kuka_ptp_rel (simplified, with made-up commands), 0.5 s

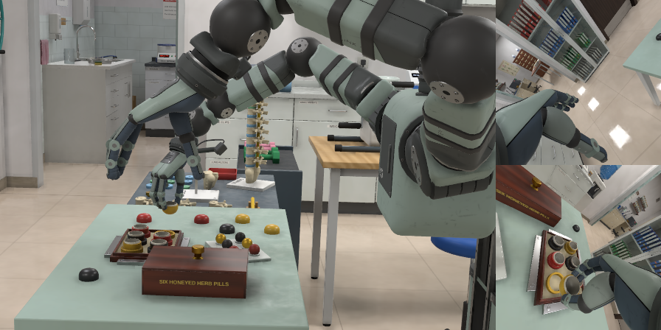R joints 129 43 12 82 0 -37 -81, 559 -337 88, -2 -1 -100, 64 77 -2, 31, tips 12 16 104, 20 60 106, 5 60 105, -8 35 47. L joints 167 61 41 103 74 -15 -54, 468 377 309, 0 0 -100, -100 0 0, 81, tips 13 10 103, 18 -89 104, 3 -89 105, -11 -90 102. Torso joints 676. Base. Camera 329 1215 482, 3 -98 -19, -100 -4 3

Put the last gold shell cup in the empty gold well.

R: PTP_REL {A1 -3.86, A2 -1.84, A3 1.77, A4 -1.33, A5 -1.73, A6 0.67, A7 -0.31}
R: GRIP(16.4)
R: SET_ring({ring_x 0.0, ring_y 0.9, ring_z -0.8})
L: PTP_REL {A1 0.06, A2 0.06, A3 -0.01, A4 0.03, A5 0.04, A6 0.01, A7 -0.02}
